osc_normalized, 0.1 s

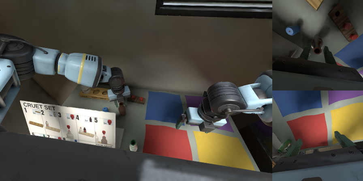R 330 -204 983, 0 0 -100, 0 -100 0, 110. L 457 147 908, -1 -1 -100, 42 -91 0, 43. Base. Head 8 48. Camera 132 11 1408, 66 9 -74, 14 -99 0

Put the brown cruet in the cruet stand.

[0.000, 0.000, 0.000, 0.000, 0.000, 0.000, -1.00, 0.000, 0.000, 0.000, 0.000, 0.000, 0.000, 0.31, 0.000, 0.000, 0.000, 0.000, 0.000]
